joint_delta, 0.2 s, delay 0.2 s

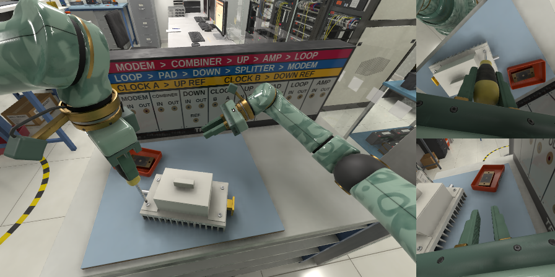R joints 64 26 -47 72 -98 90 86, 566 -56 128, -9 88 -46, 100 10 -1, 20. L joints 110 37 -83 123 147 -120 -102, 376 123 224, 0 1 -100, 77 63 0, 29. Torso joints 303. Base. Head -7 44. Camera 161 -10 492, 71 -9 -70, -12 -99 0

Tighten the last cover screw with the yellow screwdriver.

L604502384494479621920471 B500500500
